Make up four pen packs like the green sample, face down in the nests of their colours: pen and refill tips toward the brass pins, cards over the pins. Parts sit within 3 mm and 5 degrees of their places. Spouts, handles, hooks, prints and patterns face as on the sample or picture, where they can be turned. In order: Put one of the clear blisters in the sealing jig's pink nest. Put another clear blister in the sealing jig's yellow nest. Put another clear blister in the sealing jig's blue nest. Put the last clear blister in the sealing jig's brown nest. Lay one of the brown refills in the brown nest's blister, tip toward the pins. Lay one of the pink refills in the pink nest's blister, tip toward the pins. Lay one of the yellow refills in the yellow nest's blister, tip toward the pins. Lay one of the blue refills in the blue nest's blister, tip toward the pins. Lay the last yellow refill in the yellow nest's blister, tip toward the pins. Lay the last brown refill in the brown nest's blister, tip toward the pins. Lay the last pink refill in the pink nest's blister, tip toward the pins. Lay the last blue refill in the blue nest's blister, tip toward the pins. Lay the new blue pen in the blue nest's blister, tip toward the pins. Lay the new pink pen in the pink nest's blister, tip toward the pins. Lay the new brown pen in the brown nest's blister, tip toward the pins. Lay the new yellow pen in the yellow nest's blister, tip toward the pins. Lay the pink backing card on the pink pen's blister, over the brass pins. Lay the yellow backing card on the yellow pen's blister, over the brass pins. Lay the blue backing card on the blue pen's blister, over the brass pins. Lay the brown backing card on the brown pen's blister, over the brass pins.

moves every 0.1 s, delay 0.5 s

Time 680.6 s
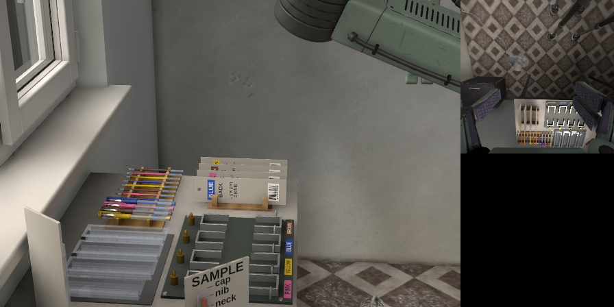C522 R580590552500600500494500400120e529543478

hold
B500498499
B501495497
B502489495
B503483492
B503477489
B504472486
B504468485
B505464483
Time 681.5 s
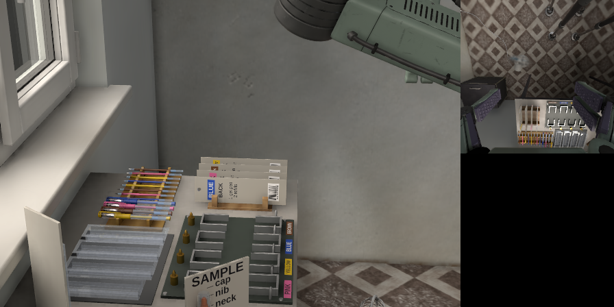C522 R580590554500600500494500400120e529543480

B505462481
B506459480
B506457479
B506456479
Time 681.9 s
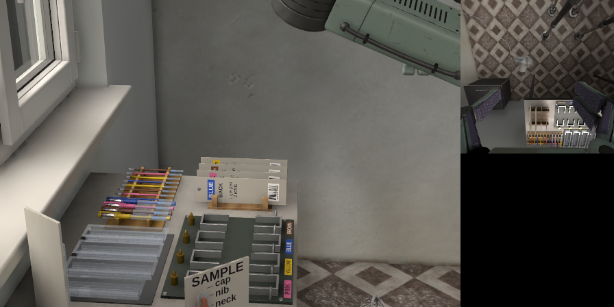C522 R583590567500600500490500400120e529543493

B505456478
B505457479
B505459480
B506460481
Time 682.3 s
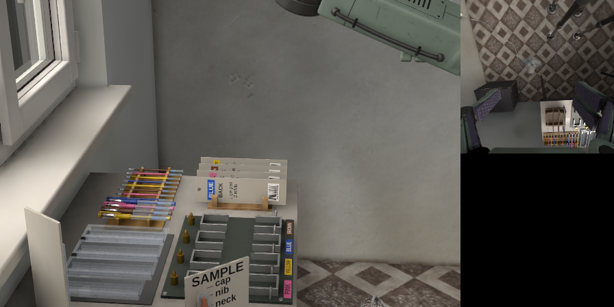C522 R587591588500600500485500401120e529543516

B505463482
B505466484
B504471486
B504476488
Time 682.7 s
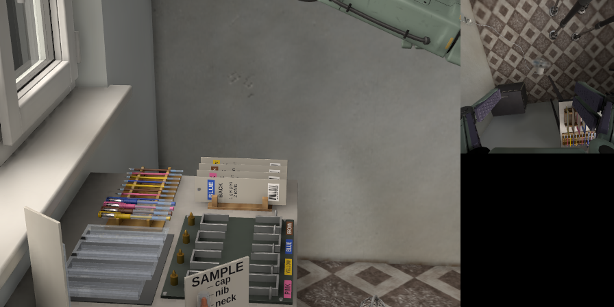C522 R594590611500600500479500402120e532543544

B503481490
B502487493
B501492496
hold
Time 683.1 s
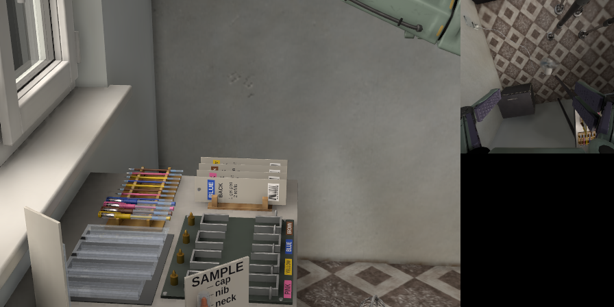C522 R600590630500600500474500403120e535543567

hold
hold
hold
hold
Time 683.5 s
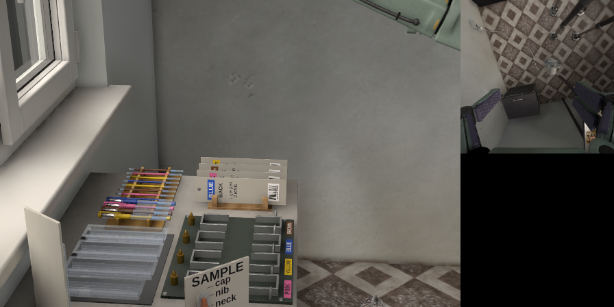C522 R604591640500600500471500404120e537543579

R496501495500497500460
R490502489500493500460
R480505478500486500460
R471507469500480500460
R463509460500474500460
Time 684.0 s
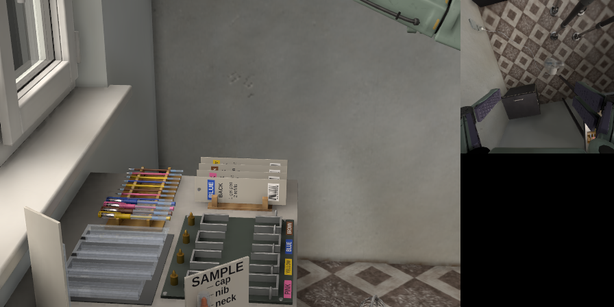C522 R604590640500600500471500404120e538543580

R459509455500471500460
R458510454499470500460
R458510453499470500460
R457510453499470500460
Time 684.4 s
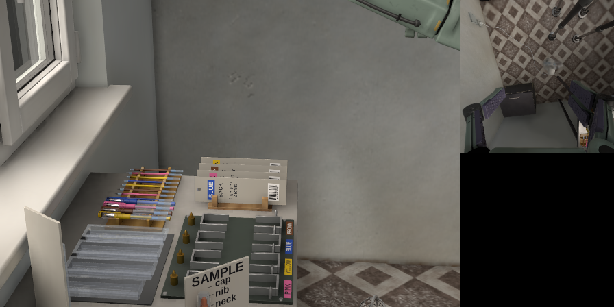C522 R600592635500600500481500402105e535543573

R457510453499470500460
R458510454499470500461
R458510454499470501500
R457510453499470501500
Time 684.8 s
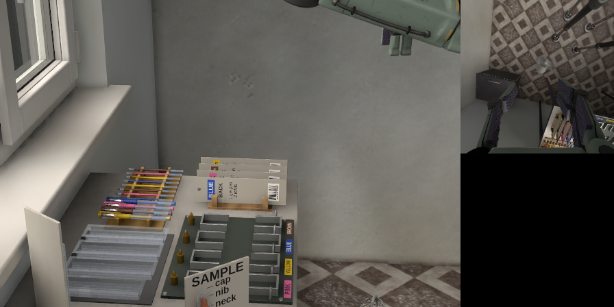C522 R584595618500600501521501402069e532547544

R456510452499470500500
R457510454499470500500e538505454
R458511454499470501500e542491461
R457511454499471501500e539490468
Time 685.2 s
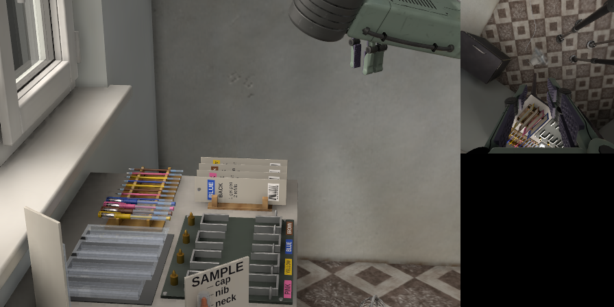C522 R566600598501600501560500420032e538553513

R457512453499471501500
R457512455500472501500
R457513454500471501500
R457513454499471501500
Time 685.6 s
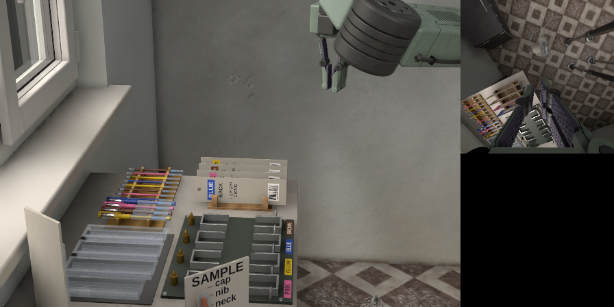C522 R548604579501600500589499454011e553558490

R457514454499471500500
R456514454499472500500
R456514454499472501500
R457514455499472501500
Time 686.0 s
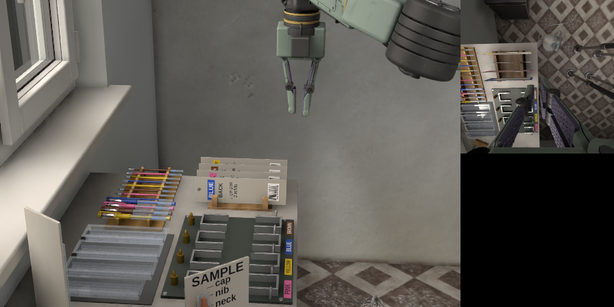C522 R530609560501600500600499494011e568558478

R457514454500472501500
R457514455500472501500
R457514456499473501500
R456515455499472501500
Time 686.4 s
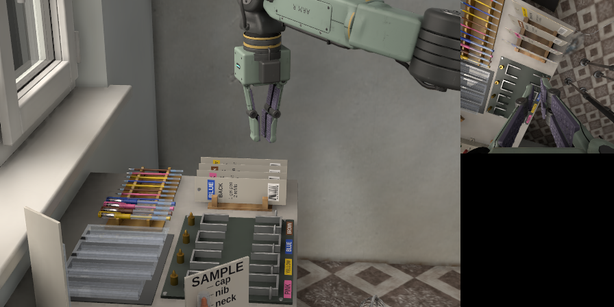C522 R512615540501600500594499535011e573560474

R456514455499472501500
R457514456499473501500
R457515456499473501500
R460519460499476501500
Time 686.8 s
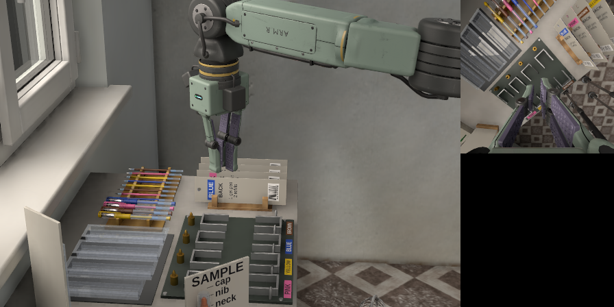C522 R495621521501600501572499569011e572563474

R464523465499481501500
R471526473499488501500
R478527480499493501500
R486521489
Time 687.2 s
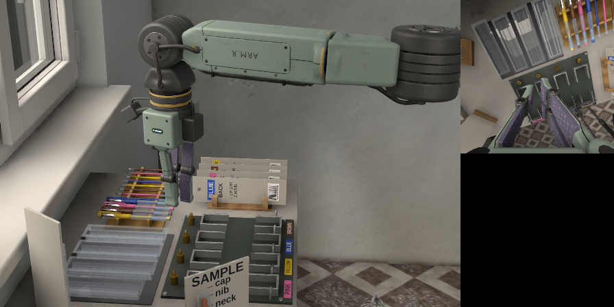C522 R477626502501600501539499592011e564566479

R492514495
R495506500499500501500
R497503500499500501500
hold
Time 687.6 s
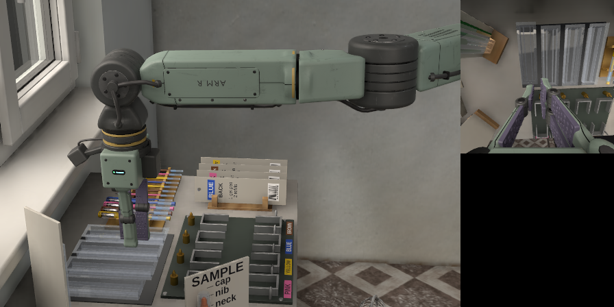C522 R463636486501600501511499599011e552572489

hold
hold
hold
hold
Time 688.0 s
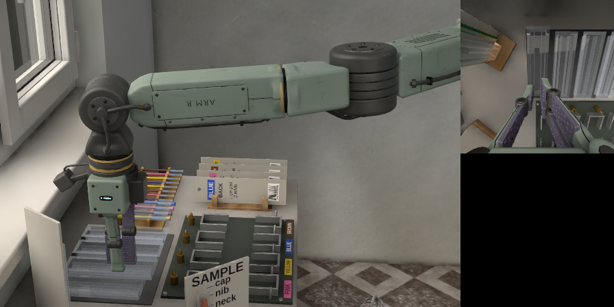C522 R459642483501600500508499600011e548575494

R499505497503500500500
R499510493505500500500
R498516489507501499500
R498518488508501499500
R499518492506501500500
